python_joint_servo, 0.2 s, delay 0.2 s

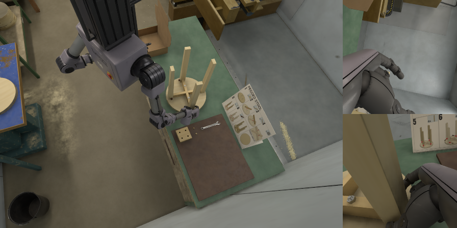R joints -11 14 68 82 -15 -12, 379 -296 909, 36 61 -70, 82 -56 -7, 32, tips 14 14 125, 23 78 126, 5 44 69, -11 40 60, -27 38 55. L joints -50 15 135 149 -25 -1, 270 112 1361, 42 -67 61, -89 -16 43, 40, tips 15 -9 125, 24 -84 126, 5 -43 74, -11 -40 66, -27 -37 59. Torso joints 793. Base. Camera -292 -647 2409, 31 26 -92, 73 -68 5
right.servo_j([-0.190, 0.247, 1.185, 1.426, -0.263, -0.217])
right.gripper.move(0.032)
right.move_thumb(0.014, 0.014, 0.125)
right.move_index(0.023, 0.078, 0.126)
right.move_middle(0.005, 0.044, 0.069)
right.move_ring(-0.011, 0.040, 0.060)
right.move_little(-0.027, 0.038, 0.055)
left.servo_j([-0.871, 0.257, 2.358, 2.602, -0.437, -0.024])
left.gripper.move(0.040)
left.move_thumb(0.015, -0.009, 0.125)
left.move_index(0.024, -0.084, 0.126)
left.move_middle(0.005, -0.043, 0.074)
left.move_ring(-0.011, -0.040, 0.066)
left.move_little(-0.027, -0.037, 0.059)
torso.move(0.793)
base.move(0.000, 0.000, 0.000)

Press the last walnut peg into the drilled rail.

right.servo_j([-0.200, 0.245, 1.193, 1.432, -0.258, -0.228])
right.gripper.move(0.016)
right.move_thumb(0.018, 0.054, 0.113)
right.move_index(0.020, 0.042, 0.113)
right.move_middle(0.005, 0.044, 0.064)
right.move_ring(-0.011, 0.041, 0.057)
right.move_little(-0.027, 0.039, 0.052)
left.servo_j([-0.872, 0.258, 2.358, 2.604, -0.437, -0.026])
left.move_ring(-0.012, -0.040, 0.065)
left.move_little(-0.027, -0.037, 0.060)
